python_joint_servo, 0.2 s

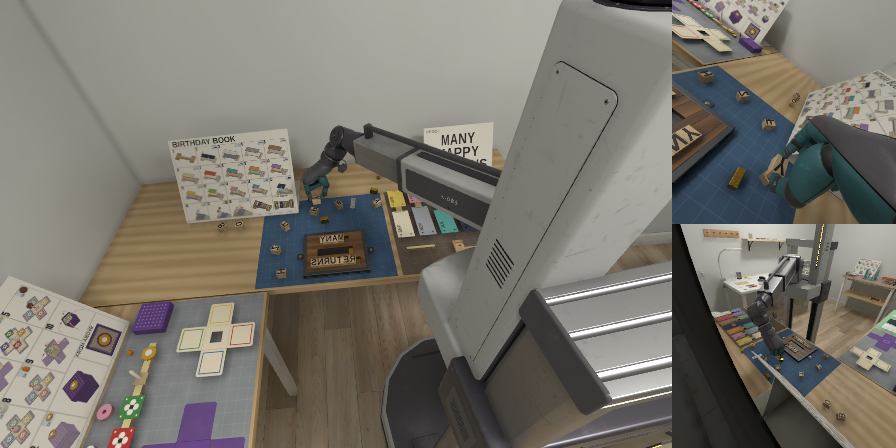R joints -27 81 164 36 -67 -67, 596 401 90, -8 0 -100, 9 100 0, 5, tips 15 31 122, 16 68 123, 7 33 70, -8 29 65, -17 31 57. Torso joints 692. Base. Camera -271 419 848, 69 -6 -72, -17 -98 -8
arm.servo_j([-0.467, 1.409, 0.164, 0.632, -1.174, -1.172])
arm.gripper.move(0.005)
arm.move_thumb(0.015, 0.031, 0.122)
arm.move_index(0.016, 0.068, 0.123)
arm.move_middle(0.007, 0.033, 0.070)
arm.move_ring(-0.008, 0.029, 0.065)
arm.move_little(-0.017, 0.031, 0.057)
torso.move(0.692)
base.move(0.000, 0.000, 0.000)

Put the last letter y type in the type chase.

arm.servo_j([-0.494, 1.410, 0.172, 0.665, -1.382, -1.431])
arm.gripper.move(0.000)
arm.move_thumb(0.017, 0.047, 0.116)
arm.move_index(0.018, 0.050, 0.119)
arm.move_middle(0.007, 0.032, 0.070)
arm.move_ring(-0.009, 0.029, 0.064)
arm.move_little(-0.016, 0.030, 0.059)
